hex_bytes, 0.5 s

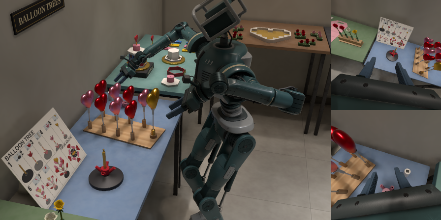R -285 1052 2111, -69 66 -28, -38 0 93, 48. L 27 733 1233, -77 62 13, 16 0 99, 55. Base. Camera 1217, 0 51 86, 100 -1 0

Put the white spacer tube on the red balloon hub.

617A1894680783080F9038008008008008008007ED800800800
